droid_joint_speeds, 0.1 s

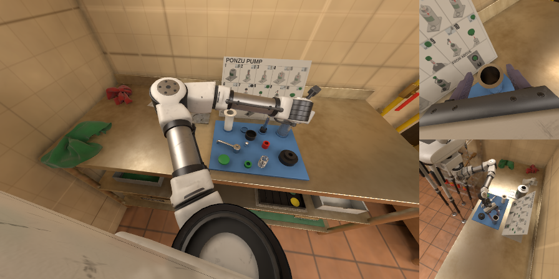R joints -42 105 90 121 -50 -60 103, 800 -194 1022, 76 -27 -59, -33 -94 0, 74. Torso joints 624. Base. Head 16 50. Camera 244 21 1411, 62 18 -76, 28 -96 0

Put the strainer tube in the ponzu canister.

[0.00, 0.00, 0.00, 0.00, 0.01, 0.00, 0.00, 0.52, -0.001, 0.000, 0.000, 0.00, 0.00, 0.00]
